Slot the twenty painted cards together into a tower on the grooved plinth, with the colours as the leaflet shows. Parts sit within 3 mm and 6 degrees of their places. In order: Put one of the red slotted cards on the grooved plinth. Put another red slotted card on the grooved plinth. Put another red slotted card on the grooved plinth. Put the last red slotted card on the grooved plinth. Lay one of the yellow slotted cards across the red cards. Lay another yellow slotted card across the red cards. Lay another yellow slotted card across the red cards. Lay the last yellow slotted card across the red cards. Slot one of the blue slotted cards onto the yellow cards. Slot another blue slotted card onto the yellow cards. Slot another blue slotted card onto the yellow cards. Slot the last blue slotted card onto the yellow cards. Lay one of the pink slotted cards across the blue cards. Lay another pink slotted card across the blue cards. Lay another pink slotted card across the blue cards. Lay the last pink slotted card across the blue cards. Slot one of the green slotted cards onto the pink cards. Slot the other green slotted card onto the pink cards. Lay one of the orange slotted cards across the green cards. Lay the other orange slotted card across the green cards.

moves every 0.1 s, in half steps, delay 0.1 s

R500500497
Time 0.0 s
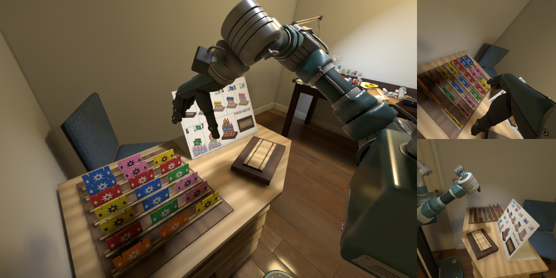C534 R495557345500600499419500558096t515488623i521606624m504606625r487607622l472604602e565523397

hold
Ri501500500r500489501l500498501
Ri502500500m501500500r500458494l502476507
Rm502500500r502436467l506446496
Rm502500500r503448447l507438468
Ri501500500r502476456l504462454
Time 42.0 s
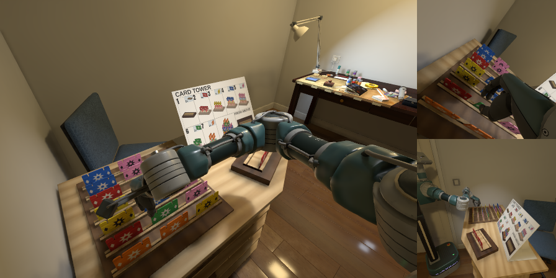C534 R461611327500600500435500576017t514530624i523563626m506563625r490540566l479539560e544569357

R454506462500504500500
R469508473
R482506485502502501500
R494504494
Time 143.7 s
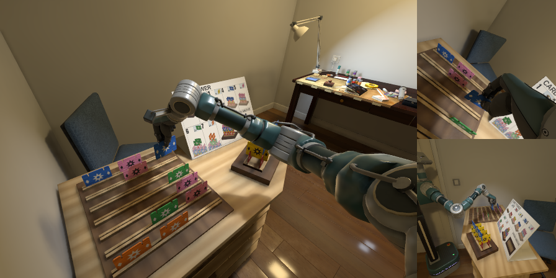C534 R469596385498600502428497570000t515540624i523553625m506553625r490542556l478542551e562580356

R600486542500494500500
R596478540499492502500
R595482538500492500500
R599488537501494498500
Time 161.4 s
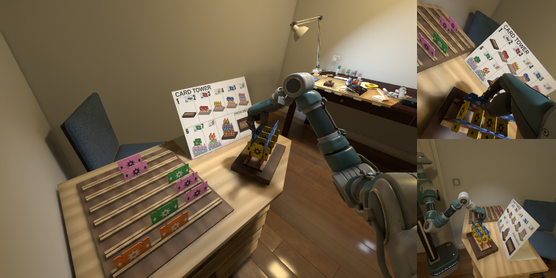C534 R549596403502600501420501560000t514538625i523549625m507551625r490542556l478542551e603596335

R499510497
R499510497
R499508497
R499506497
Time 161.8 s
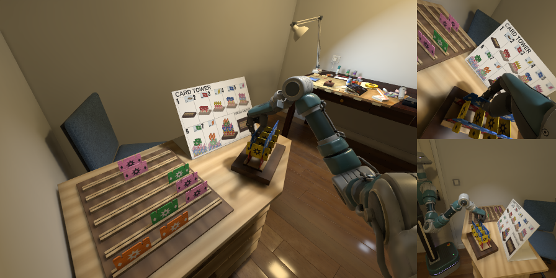C534 R549598403502600501420501560000t514538625i523549625m507551625r490542556l478542551e603597333

hold
R501500498500498500500
hold
hold
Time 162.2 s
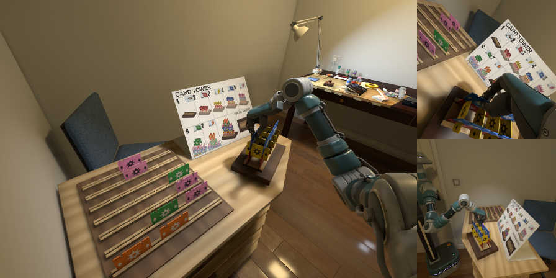C534 R549599403502600501420501559000t514538625i523549625m507551625r490542556l478542551e603598333

R499500497
hold
hold
Rt502512496i500499499m499496497
R501498498t501504499m500498499
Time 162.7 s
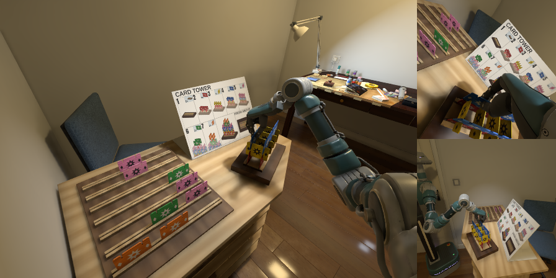C534 R549599403502600501420501559000t514538625i523549625m507551625r490542556l478542551e603598333

R501496498t500499500i500501500m500501500
Rt500499500m500501500
R499494497t500499500i500504501m500502500
Rt500499499m500503500
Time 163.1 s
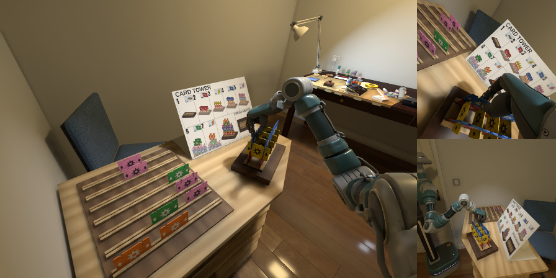C534 R549598403502600501420501559001t514535625i522548625m507552625r490542556l478542551e603597334

R499494497t501496499i500505500m500506500r500500501l500500501
Rt501492499i501517500m500510500r500500503l501498503
R501498498t501494500i501515500r500499503l500499503
Rt500498500i501510500r500498507l501498505
